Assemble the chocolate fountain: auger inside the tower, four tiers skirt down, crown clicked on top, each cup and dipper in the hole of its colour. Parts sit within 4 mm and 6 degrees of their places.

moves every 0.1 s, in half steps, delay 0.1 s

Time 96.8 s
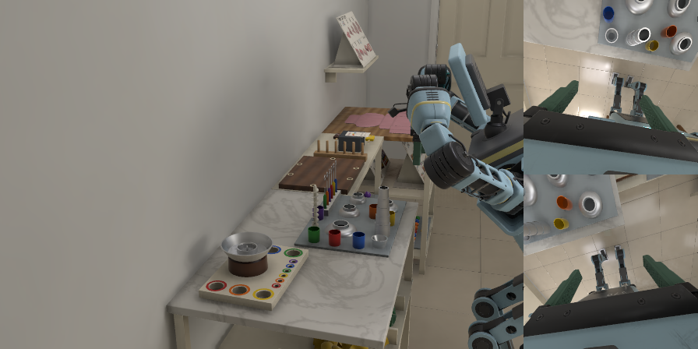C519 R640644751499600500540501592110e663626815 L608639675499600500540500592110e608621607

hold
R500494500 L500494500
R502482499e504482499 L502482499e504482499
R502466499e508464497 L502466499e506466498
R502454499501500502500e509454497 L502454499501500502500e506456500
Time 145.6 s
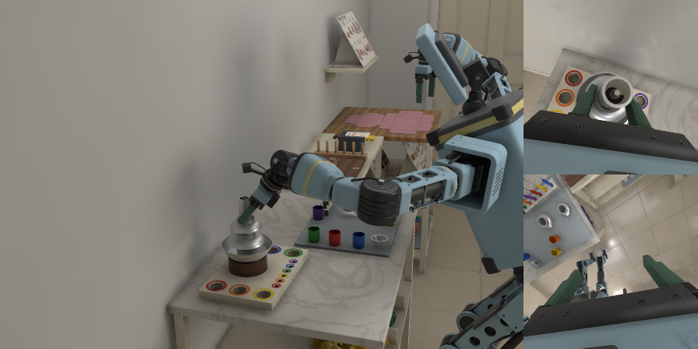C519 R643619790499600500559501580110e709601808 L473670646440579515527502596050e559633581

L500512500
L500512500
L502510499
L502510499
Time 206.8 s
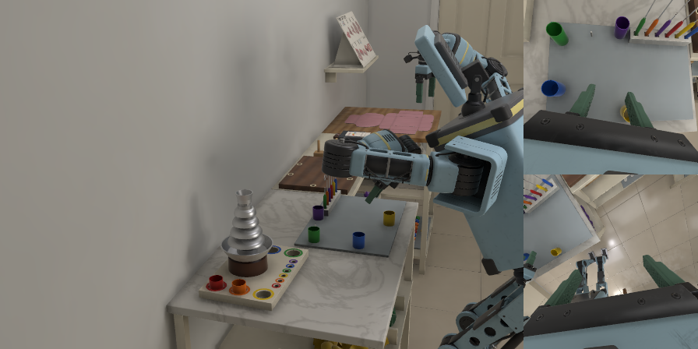C519 R643619790499600500559501580110e709602808 L582686713455586526554502584054e545627649

L589530533499498496500e541522607
L559542524
L526546517499500498500
L507532508
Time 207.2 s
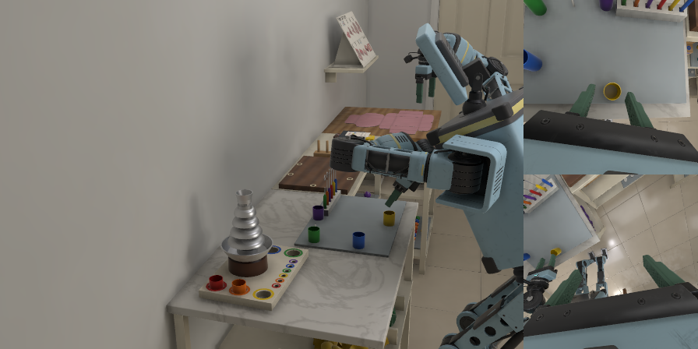C519 R644620790499600500559501580110e709601808 L597692719456586525553502585054e553632671

hold
hold
hold
L490516509
L482532516
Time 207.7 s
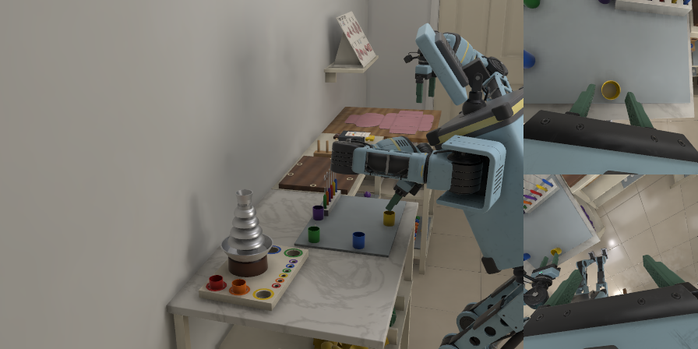C519 R644619790499600500559501580110e709601808 L598696720457587525553502585054e553635673

L486538510
L495536504
L500528500
L502518499e503506503
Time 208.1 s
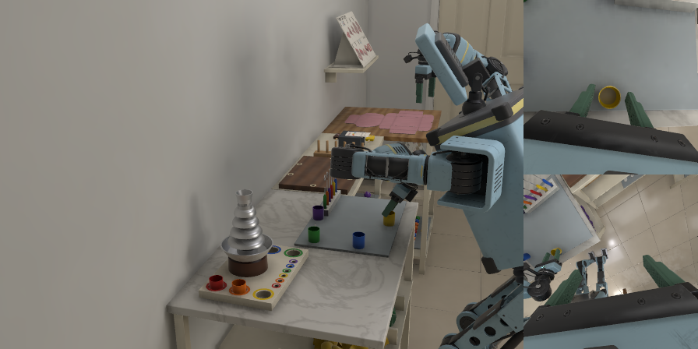C519 R643620790499600500559501580110e709601808 L596704722457587525553502585054e553639672

L500510500
hold
hold
hold
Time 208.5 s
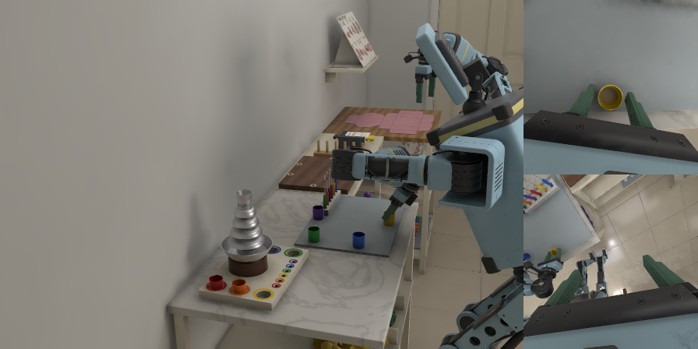C519 R643620790499600500559501580110e709601808 L596706722457587525553502585054e553640672

L500500500500500500481
hold
hold
hold
hold
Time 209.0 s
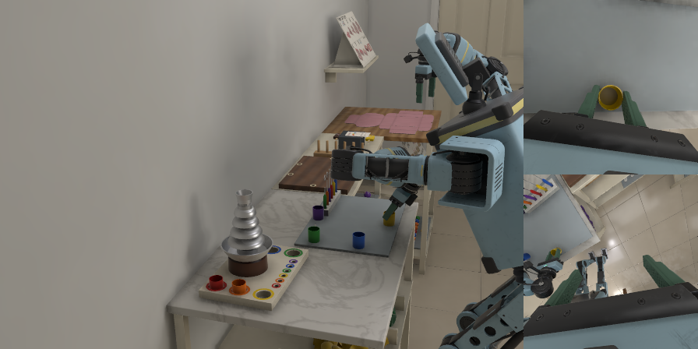C519 R643619790499600500559501580110e709601808 L596706722457587525553502585039e553640672

L500500500500500500494
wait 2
L498472499
L491448496
L466448485500498500500
L442462471500494500500e471462436
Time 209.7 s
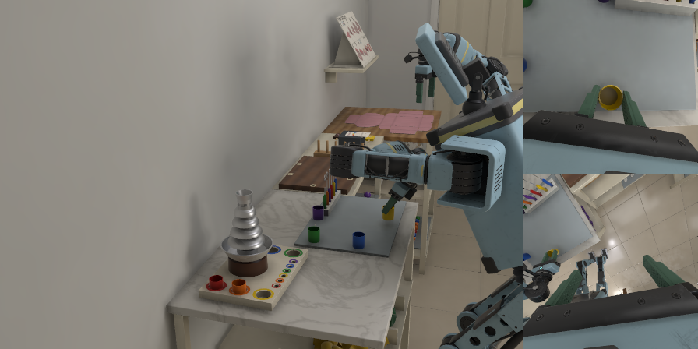C519 R644619790499600500559501580110e709601808 L594699721457587525553502585039e552637671

L420470461500492500500
L409478454500492500500
L410484447500492500500
L412486442500494500500e485484386
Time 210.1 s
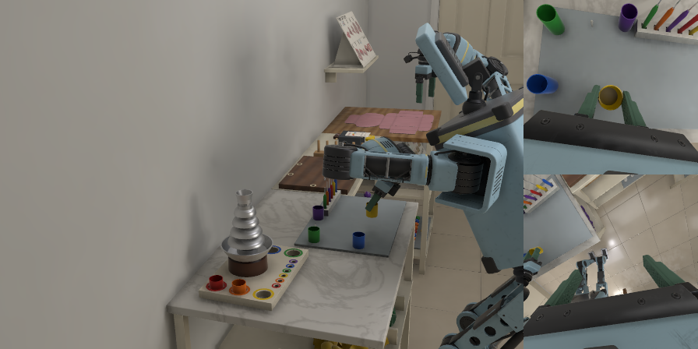C519 R643620790499600500559501580110e710601808 L576693712456587523548502588039e545631652

L416490435498494501500e493484381
L421492429500492500500e503494380
L428498423501492502500e511504380
L430502418501492502500e520506375
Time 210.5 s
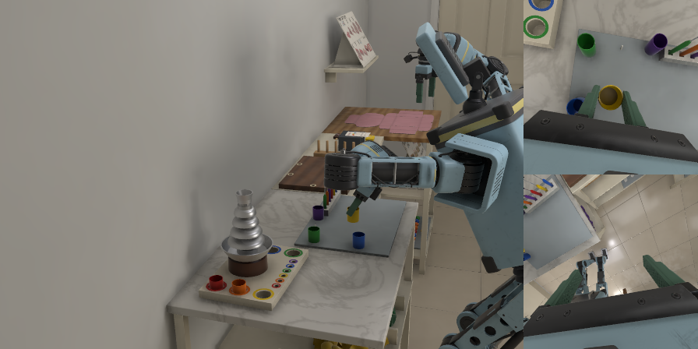C519 R643620790499600500559501580110e710601808 L558691698455587520544502590039e543628625

L432502418500492500500
L435502419498492501500
L432504418498492501500
L432504416500492500500
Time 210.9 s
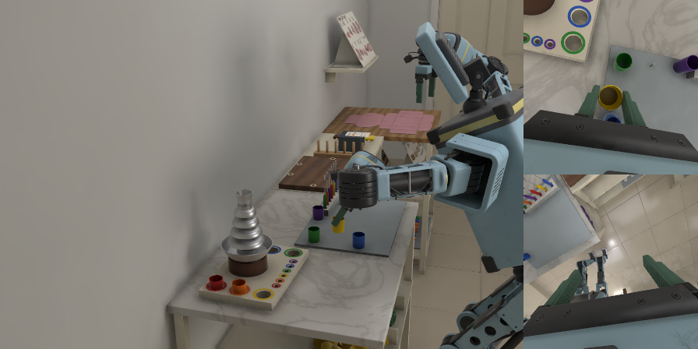C519 R643620790499600500559501580110e710601808 L544692680454587517539502592039e549631599

L434502415500492500500
L434502415500492500500
L432502418501492502500
L433502420501492502500
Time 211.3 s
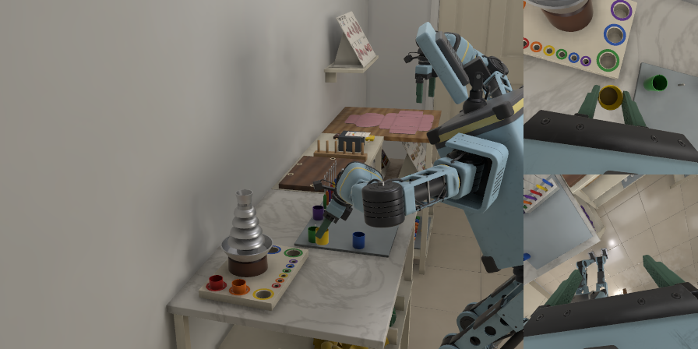C519 R643619790499600500559501580110e710601808 L531693663453587515534502594039e561634579

L432502416500492500500
L432502416500492500500
L432502418500492500500e539512470
L432502418498492501500e533514476
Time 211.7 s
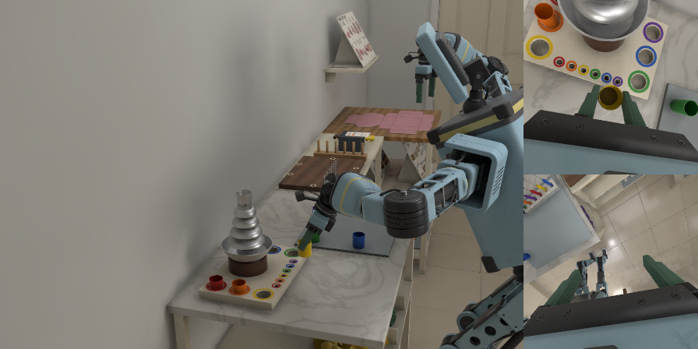C519 R643619790499600500559501580110e710601808 L514693643452587512528502596039e572636567

L432502416498492501500e528510481
L432502418501492502500e521506488
L432502418501492502500
L434504417500492500500
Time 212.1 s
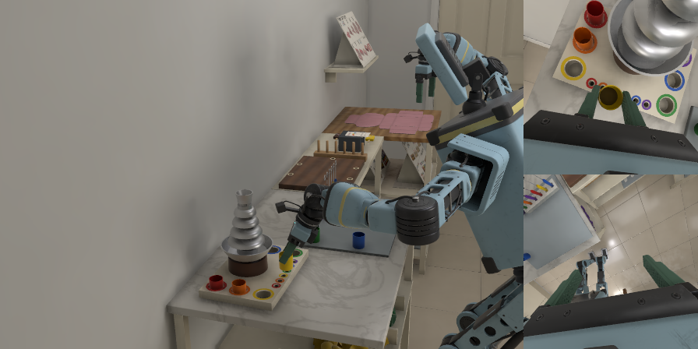C519 R643619790499600500559501580110e709601808 L499694625451587509522502597039e578638563

L437506420500494500500
L442508429498494501500
L458522450
L480534475501496502500
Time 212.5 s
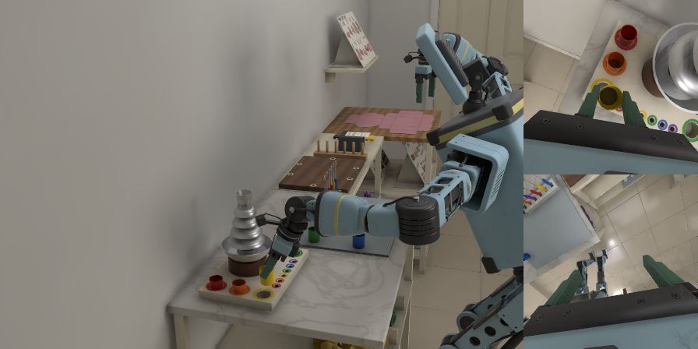C519 R643619790499600500559501580110e709601808 L488695609452587507518503598039e578638563

L493526490501498502500
hold
hold
hold
hold
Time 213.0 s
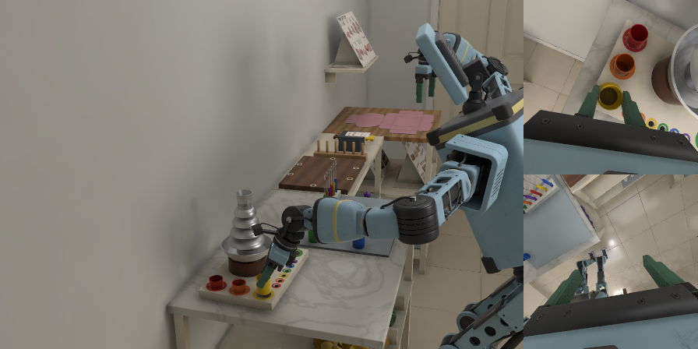C519 R643619790499600500559501580110e709601808 L485700606451587506517503599039e577638563

L499504502
L497510505
L499516504
L500520500
L499522498
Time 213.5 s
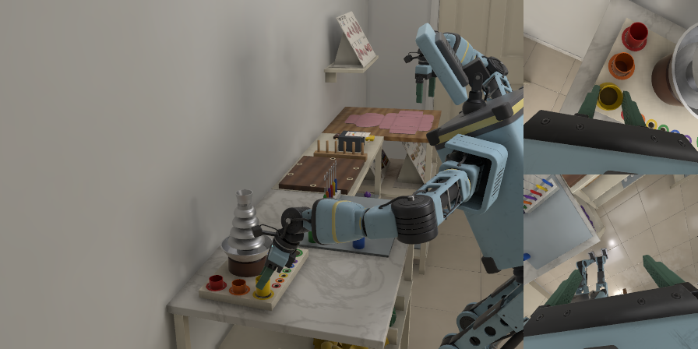C519 R643619790499600500559501580110e709601808 L485702607451587506517503598039e576638564

L500524500
L500520500
L500514500
hold
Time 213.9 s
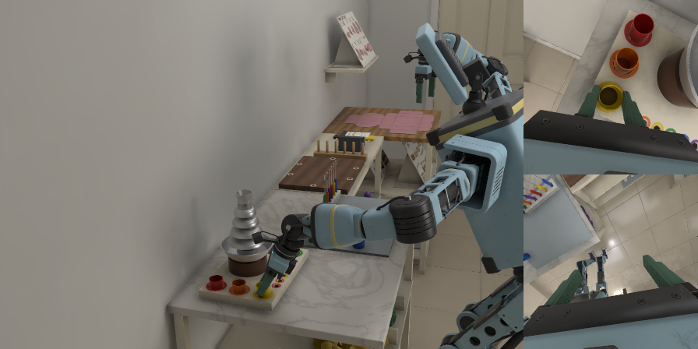C519 R643619790499600500559501580110e709601808 L484707606451587506517503599039e575638565

L500502500
hold
hold
L500502500499500498515
hold
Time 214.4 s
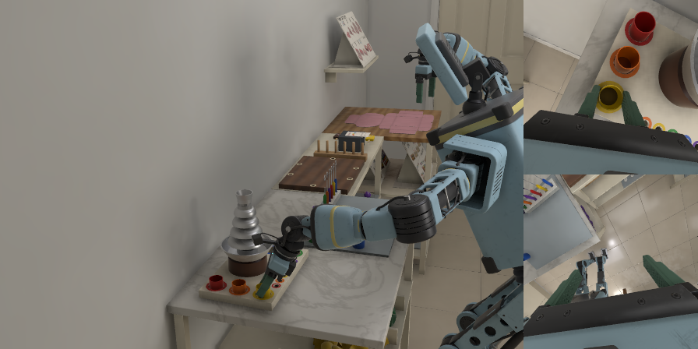C519 R644620790499600500559501580110e709601808 L484707606451587506517503599039e575638565

hold
hold
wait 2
L504472501
L512446505
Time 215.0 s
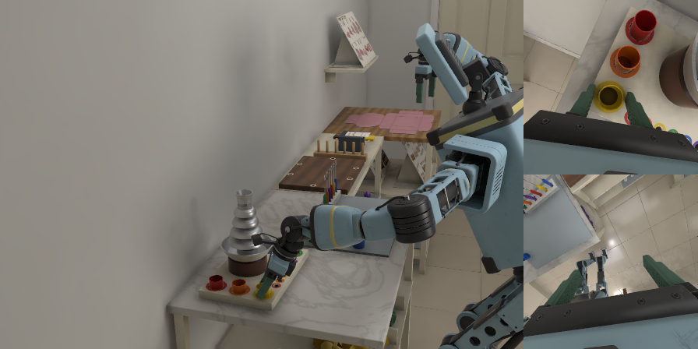C519 R643619790499600500559501580110e709601808 L485708606452587506517503599054e575638565

L522444517501502502500
L530460531500504500500
L536472552500506500500e506504498
L539482568500506500500e497504505
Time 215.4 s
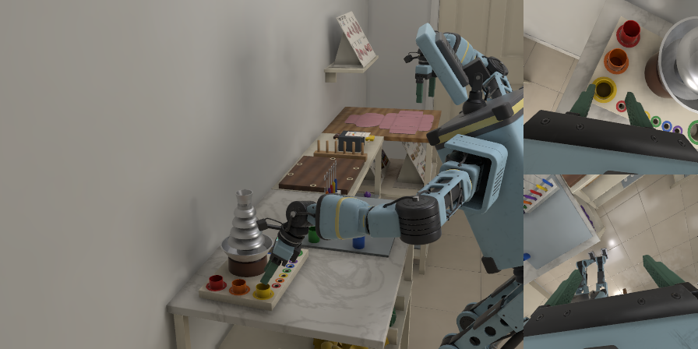C519 R644619790499600500559501580110e709601808 L488698609451587506518503598054e578638563

L545490583500508500500e486500510
L548492592500508500500
L549496596502508499500
L549496598502508499500
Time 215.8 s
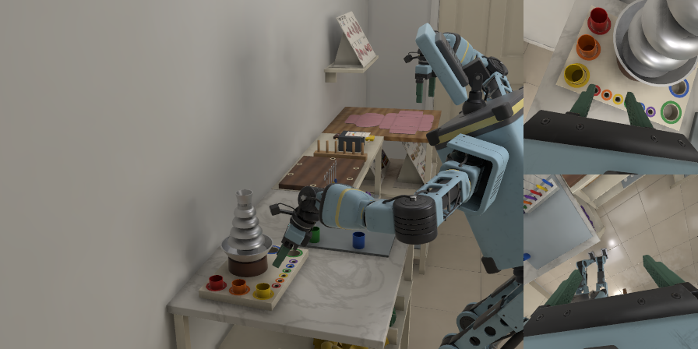C519 R643619790499600500559501580110e709601808 L498694627451587509524503597054e576638564

L549496596499510498500
L549494596499510498500
L549494598500508500500e449484546
L549494596500508500500e449480554
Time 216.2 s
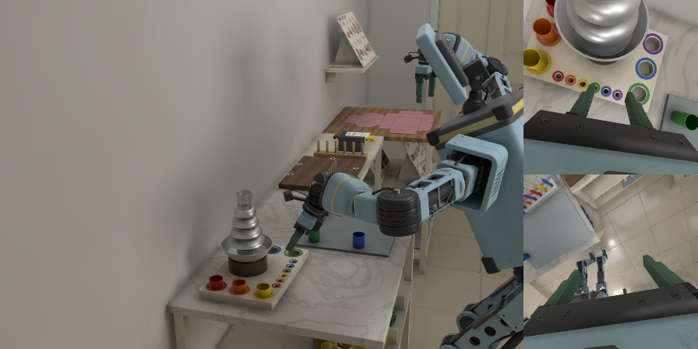C519 R643619790499600500559501580110e709601808 L509693649452587513530502595054e567636572

L549494596502510499500
L549496596502510499500
L549494596500508500500
L548496594500508500500
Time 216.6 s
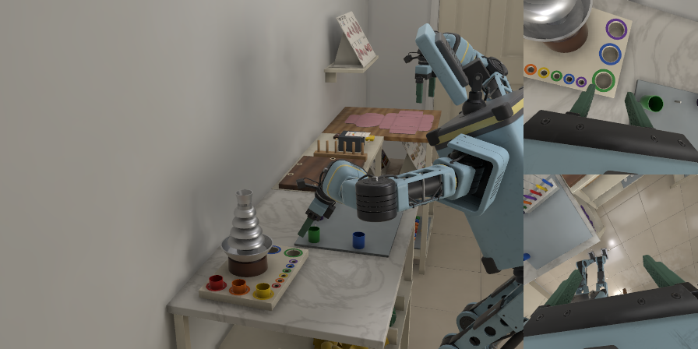C519 R643619790499600500559501580110e709601808 L520692670453587517536502593054e556632585

L546496593500508500500e459484587
L539502584500508500500e466486585
L522520560e477498565
L507538538502504499500
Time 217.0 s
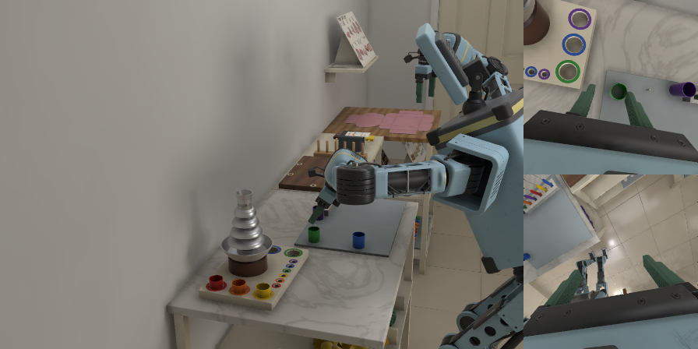C519 R644619790499600500559501580110e709601808 L529691690454587519541502591054e547629604

L498528515
L499508504
hold
hold
